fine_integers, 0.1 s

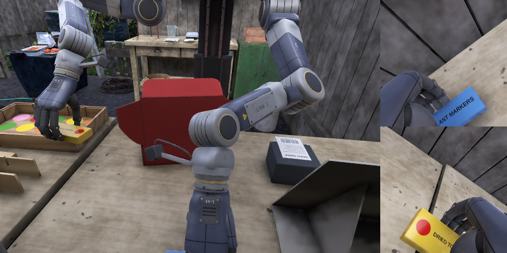R 457 -328 143, 0 0 -100, 100 -9 0, 50, tips 15 16 124, 21 80 125, 4 80 125, -13 80 122, -28 78 109. L 678 66 52, 0 0 -100, -99 -11 0, 37, tips 15 -18 124, 21 -70 125, 4 -70 125, -13 -69 122, -28 -90 109. Base. Camera 890 87 445, -86 -16 -49, -20 98 2
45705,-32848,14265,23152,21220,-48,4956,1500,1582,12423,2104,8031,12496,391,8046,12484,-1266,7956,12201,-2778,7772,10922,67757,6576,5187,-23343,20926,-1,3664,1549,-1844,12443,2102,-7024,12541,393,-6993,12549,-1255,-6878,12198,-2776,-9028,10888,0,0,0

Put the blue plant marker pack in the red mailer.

45673,-32831,14287,23151,21219,-42,3466,1508,2266,12380,2101,7746,12555,392,7893,12486,-1249,7737,12181,-2766,7823,10913,65300,7545,7915,-22712,21648,288,2223,1524,-2965,12275,2091,-6442,12432,404,-6628,12450,-1250,-6739,12174,-2765,-9039,10897,-14,-16,2
